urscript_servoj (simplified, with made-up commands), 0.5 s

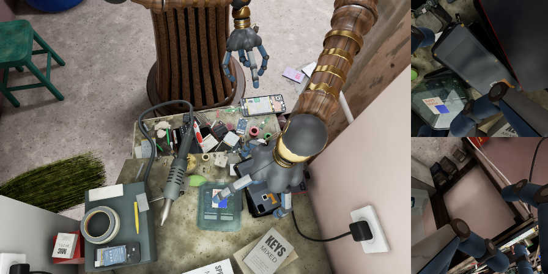R joints 8 22 -112 85 -15 -81 99, 339 191 780, 57 8 -82, 81 13 58, 50, tips 0 35 121, 55 0 179, 1 104 181, -55 0 179. L joints 25 55 -78 58 59 -74 -41, 809 139 939, 4 -14 -99, -31 94 -14, 85, tips 0 -33 119, 93 0 179, 0 -138 161, -93 0 179. Torso joints 587. Camera 1002 -25 1721, -40 3 -92, 10 99 -1
right: servoj([0.1317, 0.3815, -1.9566, 1.4759, -0.2639, -1.4106, 1.7331])
right: rq_move(190)
right: set_thumb([0.000, 0.035, 0.121])
right: set_index([0.055, 0.000, 0.179])
right: set_middle([0.001, 0.104, 0.181])
right: set_ring([-0.055, 0.000, 0.179])
left: servoj([0.4371, 0.9533, -1.3548, 1.0079, 1.0370, -1.2997, -0.7205])
left: rq_move(144)
left: set_thumb([0.000, -0.033, 0.119])
left: set_index([0.093, 0.000, 0.179])
left: set_middle([0.000, -0.138, 0.161])
left: set_ring([-0.093, 0.000, 0.179])
set_torso([0.587])

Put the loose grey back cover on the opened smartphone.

right: servoj([0.1322, 0.3818, -1.9571, 1.4773, -0.2638, -1.4116, 1.7329])
right: set_thumb([0.000, 0.035, 0.122])
right: set_middle([0.001, 0.105, 0.181])
right: set_ring([-0.054, 0.000, 0.179])
left: servoj([0.4263, 0.9351, -1.3698, 0.9647, 1.0339, -1.2364, -0.6918])
left: rq_move(143)
left: set_middle([0.000, -0.139, 0.161])
left: set_ring([-0.092, 0.000, 0.179])
